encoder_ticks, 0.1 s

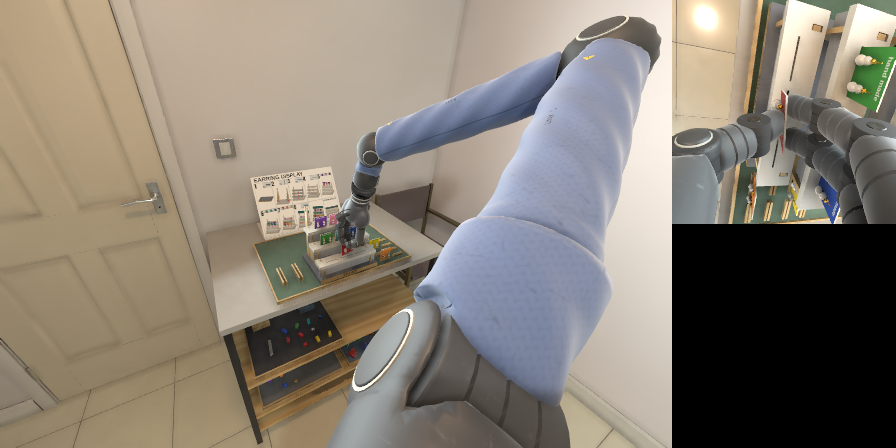R joints 30 125 -51 120 -49 10 131, 418 -790 157, 24 -9 -97, 86 -44 25, 0, tips 0 -9 176, 15 9 178, -15 9 177. Torso joints 610. Base. Head -62 28. Camera 94 -89 653, 41 -77 -48, -88 -47 0
2388,3468,1470,3411,1492,2160,3540,0,0,-9,176,15,9,178,-15,9,177,610,0,0,2048,1342,2371

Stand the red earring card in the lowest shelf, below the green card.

2363,3441,1525,3430,1469,2122,3571,0,0,17,160,15,-13,167,-15,-11,168,610,0,0,2048,1343,2371
